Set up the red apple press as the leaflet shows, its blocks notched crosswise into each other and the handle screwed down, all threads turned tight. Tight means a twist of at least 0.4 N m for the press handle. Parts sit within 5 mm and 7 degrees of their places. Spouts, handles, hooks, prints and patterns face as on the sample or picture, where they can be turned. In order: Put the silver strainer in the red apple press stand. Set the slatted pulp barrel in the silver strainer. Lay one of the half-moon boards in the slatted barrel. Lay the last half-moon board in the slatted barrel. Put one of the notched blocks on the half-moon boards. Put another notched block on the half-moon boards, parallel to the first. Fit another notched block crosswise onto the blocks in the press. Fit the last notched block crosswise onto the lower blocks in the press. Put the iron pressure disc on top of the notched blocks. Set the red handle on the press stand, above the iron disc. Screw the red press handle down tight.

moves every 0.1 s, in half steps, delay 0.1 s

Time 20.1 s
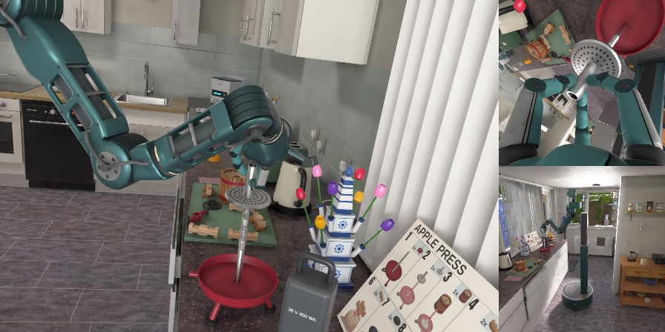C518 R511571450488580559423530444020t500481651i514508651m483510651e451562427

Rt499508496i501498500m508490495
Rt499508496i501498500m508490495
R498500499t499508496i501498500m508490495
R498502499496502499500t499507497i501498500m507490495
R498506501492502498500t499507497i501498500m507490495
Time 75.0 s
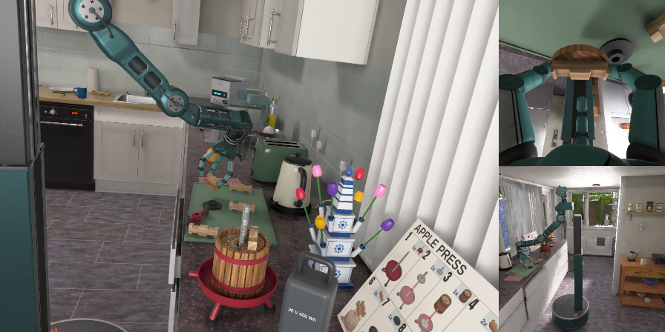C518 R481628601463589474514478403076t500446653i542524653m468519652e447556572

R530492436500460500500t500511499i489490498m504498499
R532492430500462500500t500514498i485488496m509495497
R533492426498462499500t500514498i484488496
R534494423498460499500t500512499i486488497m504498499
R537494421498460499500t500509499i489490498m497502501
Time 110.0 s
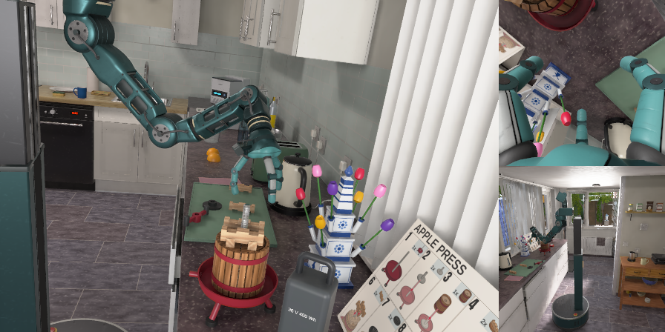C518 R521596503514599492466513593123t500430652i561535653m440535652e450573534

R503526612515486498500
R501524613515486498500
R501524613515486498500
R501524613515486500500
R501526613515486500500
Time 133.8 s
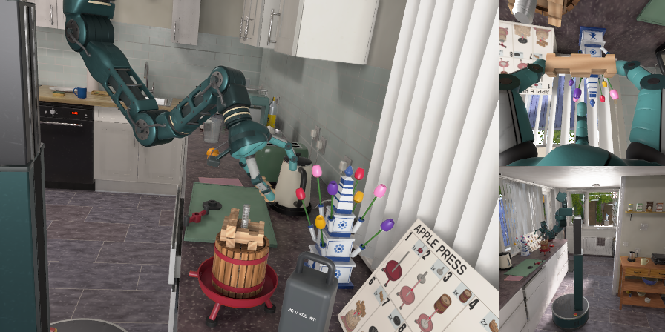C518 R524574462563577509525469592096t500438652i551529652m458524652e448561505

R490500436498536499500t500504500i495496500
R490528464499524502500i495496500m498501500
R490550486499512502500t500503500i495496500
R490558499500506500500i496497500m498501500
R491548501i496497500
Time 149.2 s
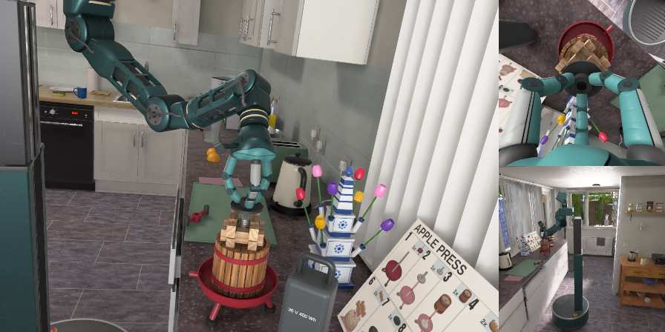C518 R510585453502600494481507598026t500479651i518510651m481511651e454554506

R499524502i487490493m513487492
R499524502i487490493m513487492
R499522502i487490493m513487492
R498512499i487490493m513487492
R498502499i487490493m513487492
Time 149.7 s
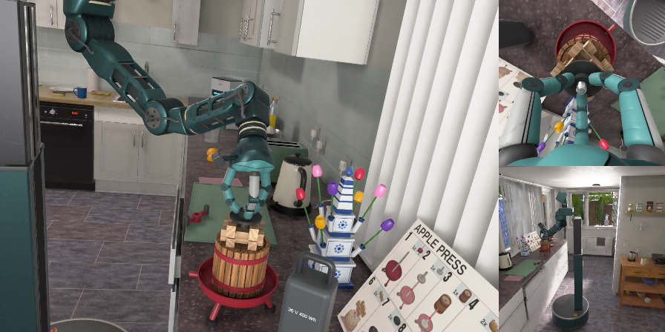C518 R511591453502600494481507598026t500479651i518510651m481511651e453556507

Ri487490493m513487492
R500500500i488490493m513487492
R500502500t500509496i491493495m510491494
Rt500503499i497497499m503497499
Rt500499500i501500500m499500500
Rt500499500
Rt500498500i502501500m499501500
Rt500498500i502501500m498501500
Rt500496500i504502500m496502500
Ri504502500m496502500
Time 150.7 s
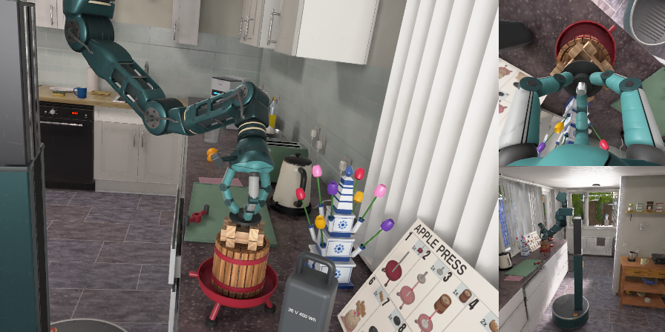C518 R510591453502600494481507598031t500475652i520512651m479512651e453556507

Ri504503501m496502501
Ri504502501m496502501
hold
hold
R501478502
R501456504500498500500t500498500i505503501m496502501
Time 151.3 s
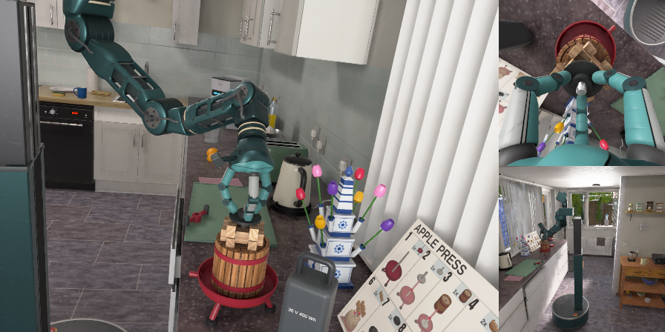C518 R510590453502600494481506598040t500473652i524514651m475514651e453556506

R498442512498494499500t500497500i503502501
R494448527496488499500t500497501m499501501
R486468559496482499500
R479494590498476501500
R477520604499476504500
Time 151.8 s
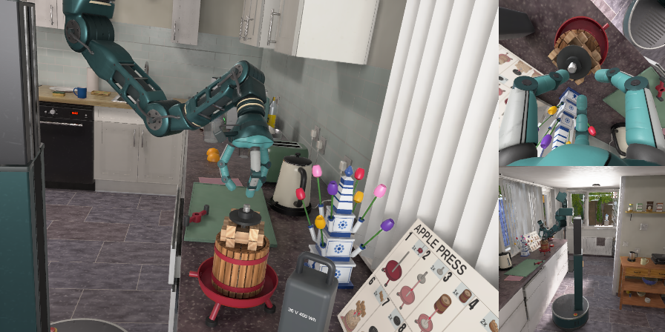C518 R508580464504600491469509595046t500469653i527516652m473516653e452561512

R476534606501478504500
R475546601503478505500
R472550598503480503500
R471552596503480503500
R469554595503482503500
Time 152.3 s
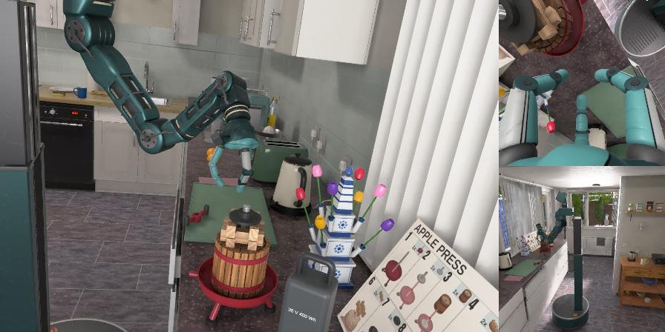C518 R501591491503600493451508587046t500469653i527516652m473516653e443577527

R469554595503482503500
R469556595503482503500
R467554593503480503500
R465554592503480503500
R464554589503480503500
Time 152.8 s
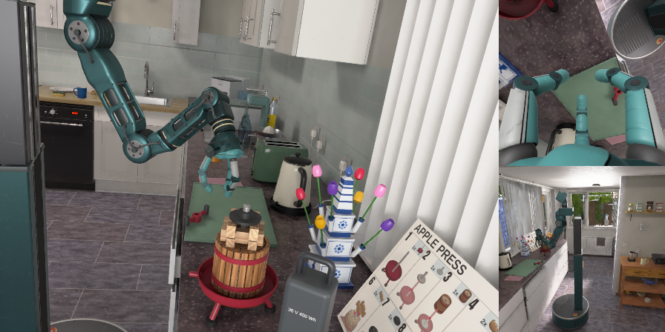C518 R492605515501600495437505577046t500469653i527516652m473516653e429588540

R464556591503480503500
R464554591504480501500
R462556591506478502500
R460556588506478502500
R461558586506476502500
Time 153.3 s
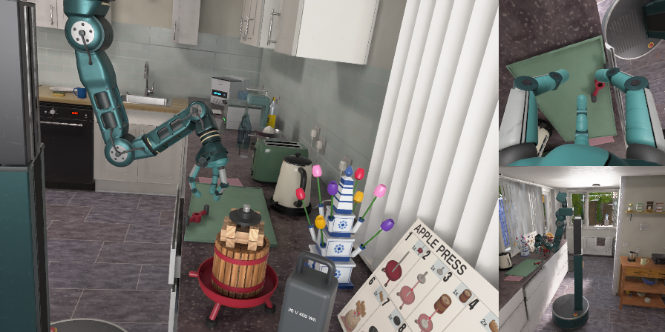C518 R482620539500600498423501564046t500469653i527516652m473516653e411595547

R464558577504476501500
R467556565504478501500
R476552549502480499500
R486544531501484498500
R493526515t500499500
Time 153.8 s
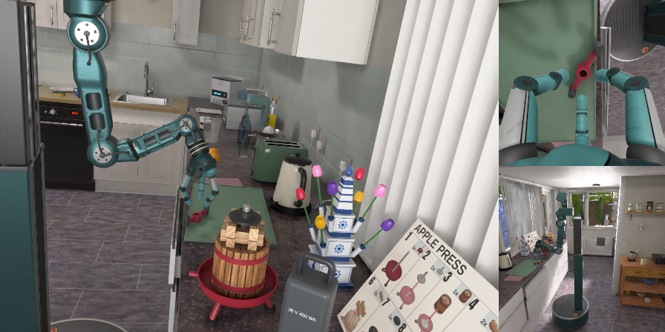C518 R475634554500600499412501548046t500469653i527516652m473516653e399597547

hold
hold
hold
R501518498502498501500
R499534498
R499542498
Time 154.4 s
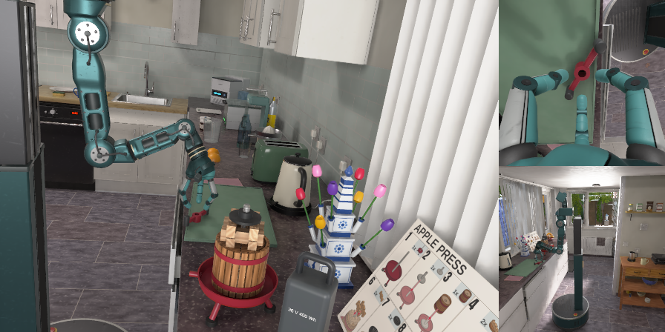C518 R475637555500600500412500547046t500468653i527516652m473516653e397597547

R501538498
R501532498
R500526500
R500514500
hold
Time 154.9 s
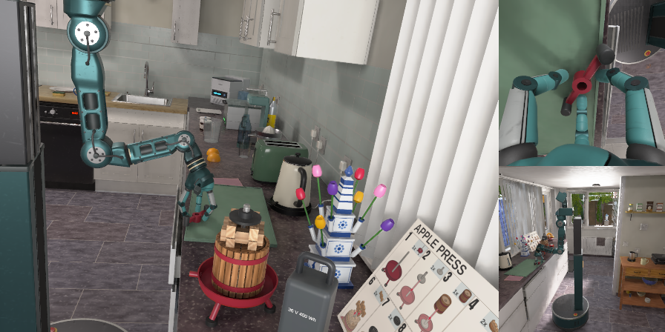C518 R475646554500600500412500547046t500468653i527516652m473516653e396598547

hold
R500500500t500503500i498499500m503498500
Rt500509500i493496500m507496500
Rt500512500i490494500m511494500
Rt500511500i490494500m509495500
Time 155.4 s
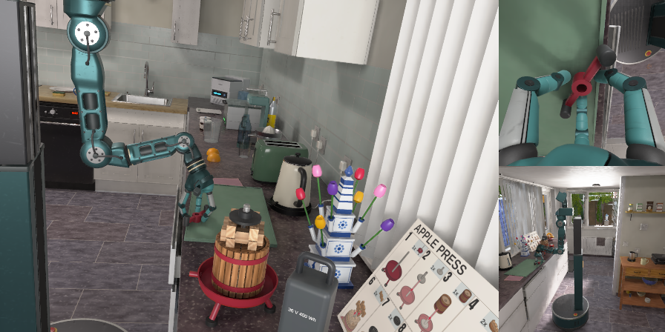C518 R475646554500600500412500547033t500476653i522513652m478512653e396598547

Rt500503500i496498500m499500500
Rt500500499i495497500m498501499
Rt500508497i493496497m509495496
Rt500514495i487493494m517490493
Rt500518493i483490490m519489491
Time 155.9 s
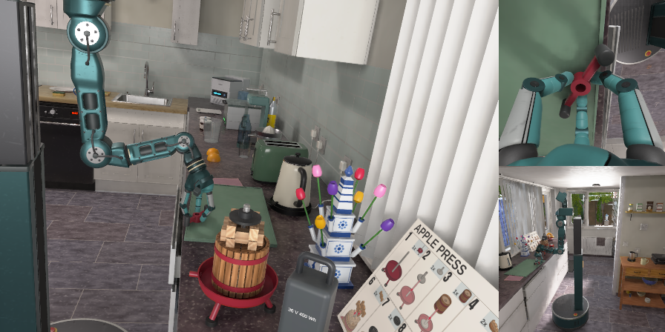C518 R475646554500600500412500547027t500478653i519511653m481511652e396598547

hold
Rt500516493
Ri486491492m516490492
Ri486491492m516490492
R500498500
R500486500i486491493m515490492
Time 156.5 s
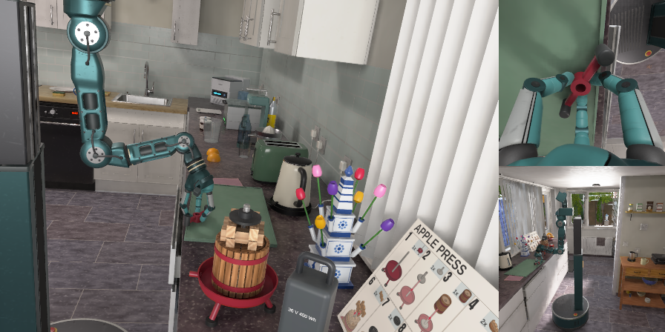C518 R475646554500600500412500547025t500478653i517510652m482510652e395598547

R500474500i486490493m515490492
R502464501i487490493m515489492
R500460500i487490492m515489492
R500472500i487490492m515489492
Ri487490492m515489492
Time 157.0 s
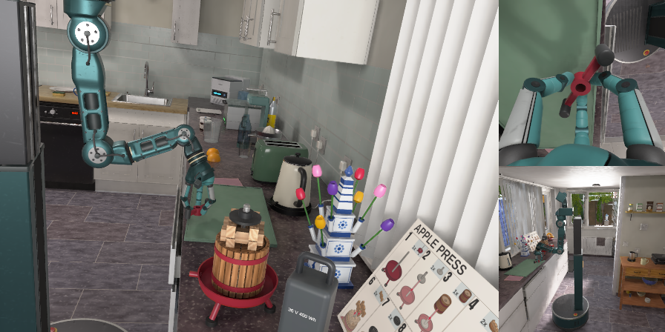C518 R475638554500600500412500547025t500478653i517510652m482510652e397597547

R500498500i487490493m515489492
Ri488489493m515489492
R501494498i488489493m515488492
R502478492499502496500i488489493m515488492
R507456483500506492500i488489493m515488492
R516442461500512492500i488489493m514488492
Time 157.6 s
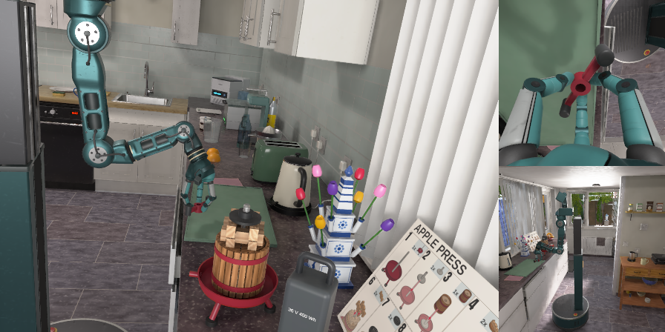C518 R476632552504600500413503549025t500478653i517510652m482510653e397597547

R527436439500518494500i488488493m514488492
R536434423499520498500i488488493m514488492
R540436416500520500500t500517492i488488492m514487491
R540438410499518502500i488488492m514487491
R538440409499518502500i489488493m514487492
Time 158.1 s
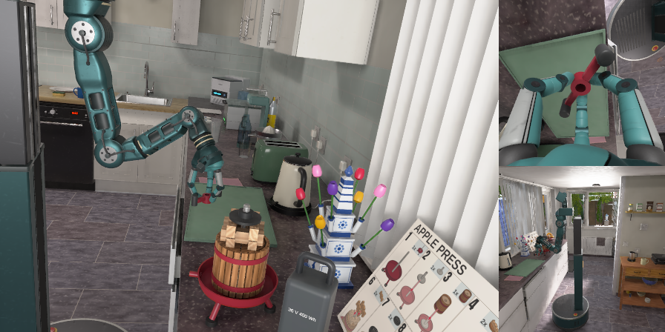C518 R484618533505600500422504562025t500478653i517510652m482510652e411595545

R538440409498516499500i489488493m514487492
R537440407498516499500i489488493m514487492
R535442406500514500500i489488493m514487492
R535442406500514500500i489488493m513487492
R533442406498514499500i489488493m513487492
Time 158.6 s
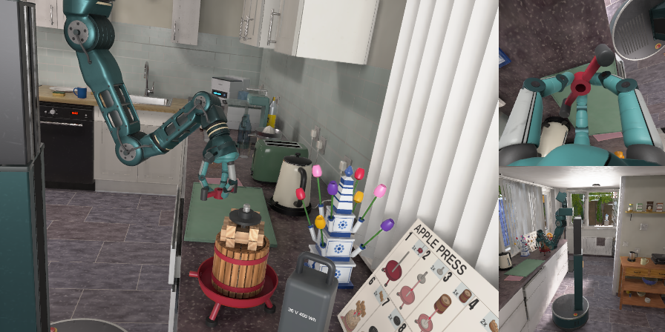C518 R495601506505600499432504573025t500478653i517510652m482510653e430587535

R533440406498514499500i490488493m513487492
R529440406498514499500i490487493m513487492
R529440406498514499500i490487493m513487492
R527440404498514499500i490487493m513487492
R527440404500514500500i490487493m513487492
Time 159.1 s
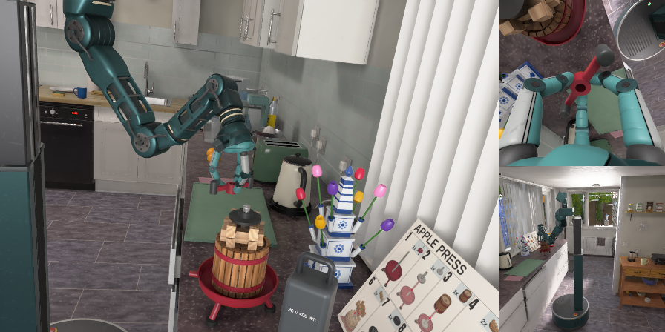C518 R502588484504600498441504581025t500478653i517510652m482510653e444574520

R526442403501514498500i490487493m513487492
R524446401499514498500i490487493m512487492
R523460405498516499500i490487493m512487492
R521476412498516499500i491487493m512487492
R516500434498514499500i491487493m512487492
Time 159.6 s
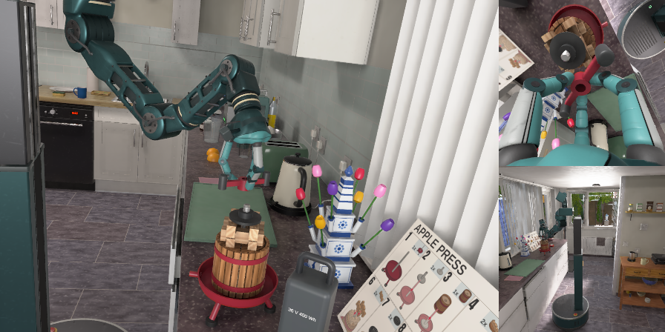C518 R509577459504600498452504588025t500478653i517510652m482510652e452556506

R511518457499512498500i491487493m512487492
R505518483i491487494m512487493
R501506496i491487494m511487493
Ri491487494m511487493
Ri491487494m511487493
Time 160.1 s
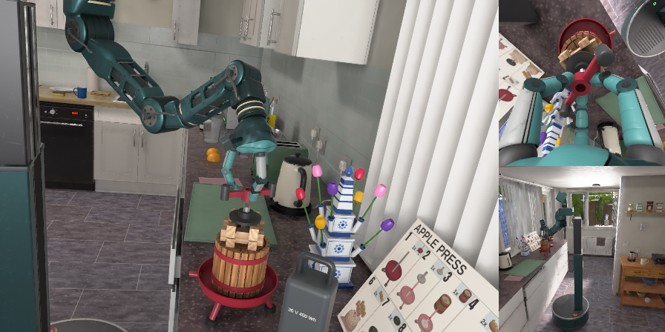C518 R510580453505600497457504590025t500478653i518510652m482510652e452554503

Ri491487494m511487493
Ri491487494m511486493
Ri491487494m511486493
Ri491487494m511486493
Ri491487494m511486493
Ri491487494m511486493
Ri491487494m511486493
Ri491487494m511486493
R498504499i491487494m511486493
R498510501502500501500i491487494m510486493
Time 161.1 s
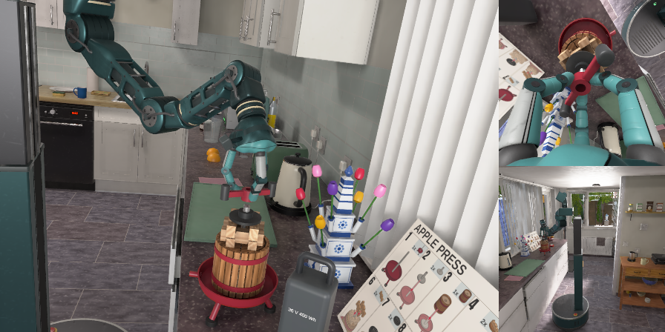C518 R510580453505600497457505590025t500478653i518510652m482510652e452555503

R498514501i491487494m510485493
R500512500502500501500i491487494m510485493
R500508500500502500500i491487494m510485493
R500502500500506500500i491487494m510485493
R499500502500510500500i491487494m510485493
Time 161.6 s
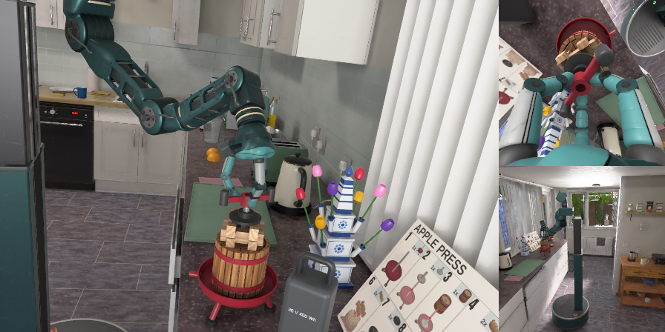C518 R510583453504600498458503591025t500478653i518510652m482510652e451555504

R499500502500516500500i491487494m510485493
R500500500500520500500i492487494m510485493
R500500500500524500500i492488494m510485493
R499500502500524500500i492488494m510485493
R500500500500520500500i492488495m510485493
